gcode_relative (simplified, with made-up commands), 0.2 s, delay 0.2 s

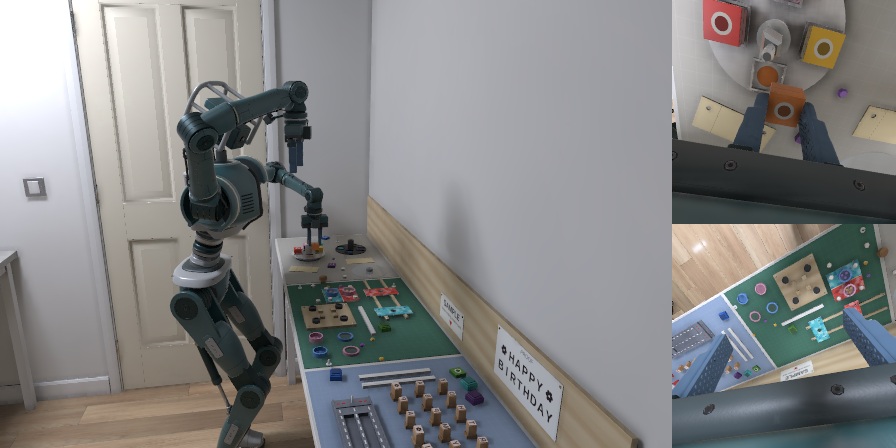R 331 -252 1314, 0 0 -100, 0 100 0, 110. L 311 327 885, 0 0 -100, 97 26 0, 31. Base. Camera 561 -1696 1551, -8 96 -27, 100 8 0

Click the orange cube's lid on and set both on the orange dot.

T2 G91 G1 X-1.1 Y-1.6 Z-1.9 A0.0 B0.0 C0.0 S0.0
